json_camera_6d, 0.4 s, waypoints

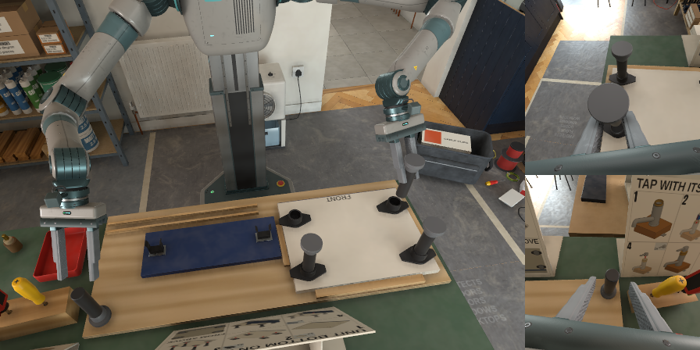R -428 230 786, 0 99 13, -100 -1 5, 64. L 413 4 957, 25 95 20, -93 29 -23, 30. Base. Camera 1749, -3 -69 -73
{"right": {"position": [-0.428, 0.230, 0.786], "rotation": [-0.051, 0.133, -0.990, -0.999, -0.010, 0.050], "gripper": 0.064}, "left": {"position": [0.413, 0.004, 0.957], "rotation": [0.276, 0.129, -0.953, -0.928, 0.293, -0.229], "gripper": 0.030}, "base": [0.000, 0.000, 0.000]}

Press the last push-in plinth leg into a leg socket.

{"right": {"position": [-0.427, 0.257, 0.791], "rotation": [-0.051, 0.133, -0.990, -0.999, -0.010, 0.050], "gripper": 0.064}, "left": {"position": [0.410, 0.013, 0.976], "rotation": [0.277, 0.133, -0.952, -0.928, 0.292, -0.230], "gripper": 0.000}, "base": [0.000, 0.000, 0.000]}
